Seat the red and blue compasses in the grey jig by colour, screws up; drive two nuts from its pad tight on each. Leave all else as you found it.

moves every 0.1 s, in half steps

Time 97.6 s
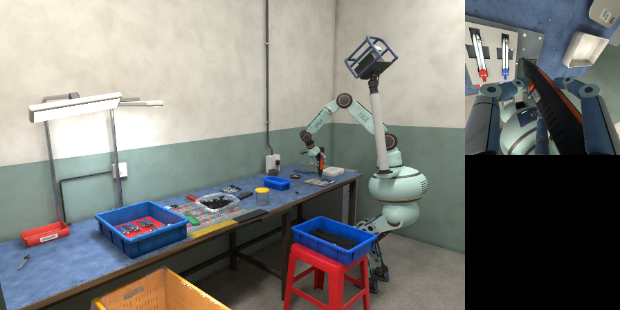C511 R662621802548585522577447536043t500468646i525514646m475514646e691509768

R498474477
R497480456
R494488438
R493496432
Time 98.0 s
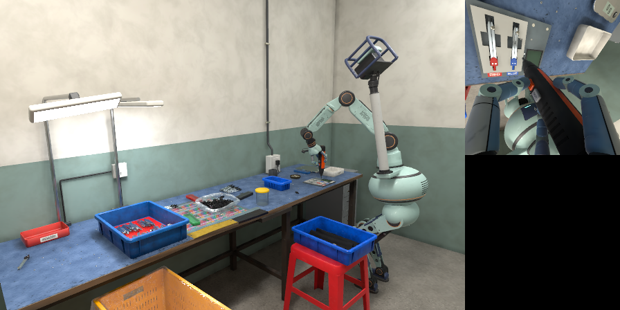C511 R661617791548585522577447536043t500468646i525514646m475514646e693506764

R495504449501500498500
R497510469
R499508486
hold
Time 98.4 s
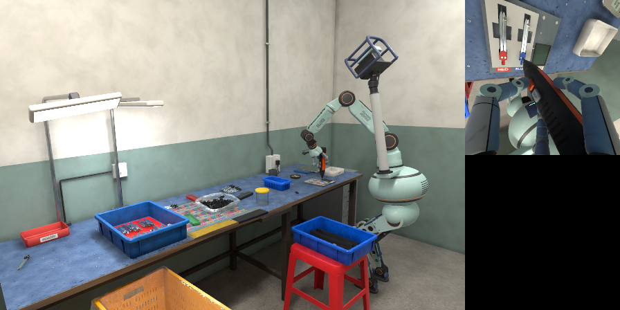C511 R660619785549584523577446535043t500468646i525514646m475514646e692506761

hold
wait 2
R498500499t500505498i485496495m514496495
R500500497t500511496i479493491m520493491
R500500497t500511496i478493491m522493491
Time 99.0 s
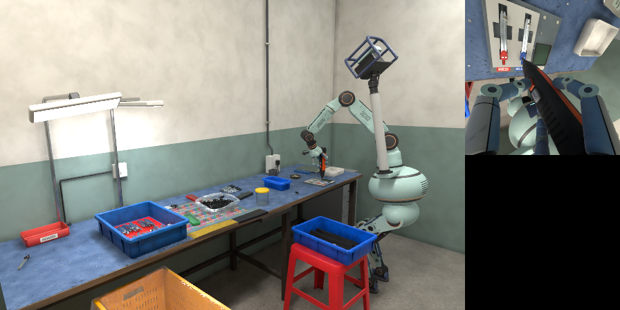C511 R660619785549584523577446535040t500472645i524513646m475513646e691506761

R500500497
Rt500506498m523494490
Ri478494490
hold
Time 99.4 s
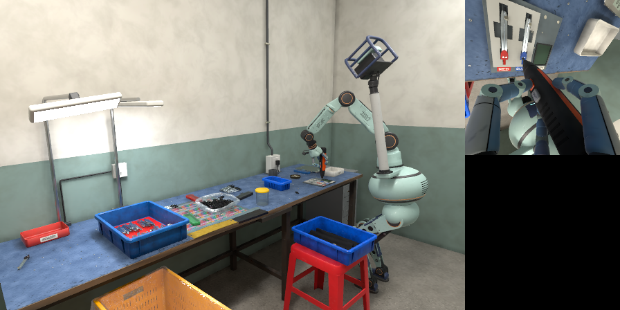C511 R660620785549584523577446535039t500473645i524513646m475513646e691506761

Ri477494490
Ri478494491
Rt500505499
hold
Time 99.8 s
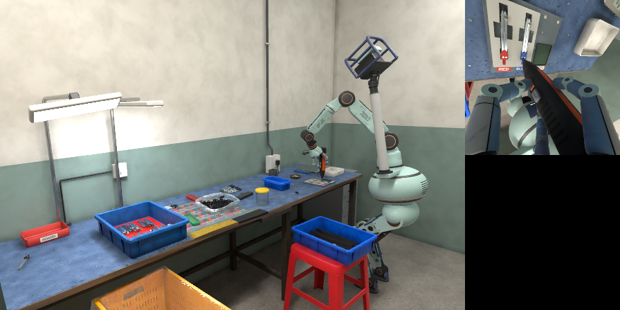C511 R660620785549584523577446535039t500473645i524513646m475513646e691506761

hold
Ri477494490m523495490
hold
hold
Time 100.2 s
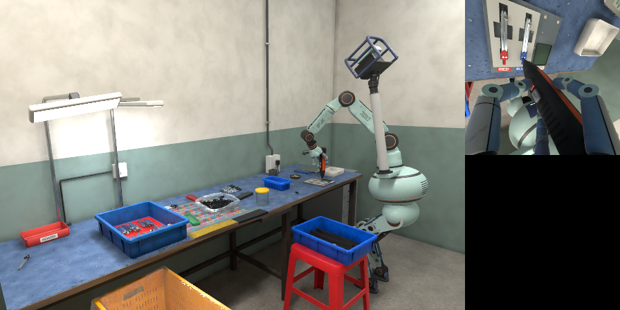C511 R660620785549584523577446535039t500473645i524513646m475513646e691506761

Ri478495491
Rt500504499
hold
hold
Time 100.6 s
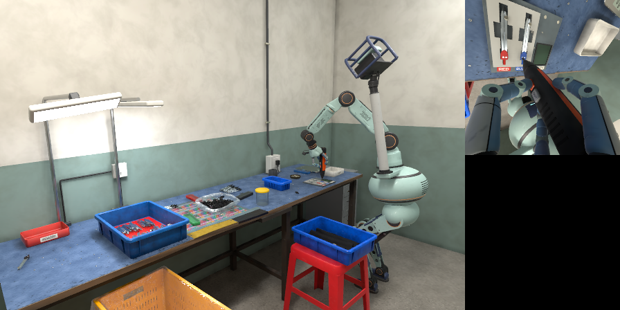C511 R660620785549584523577446535039t500473645i524513646m475513646e691506761

Ri477495491
Rm523496491
Ri477495490
hold
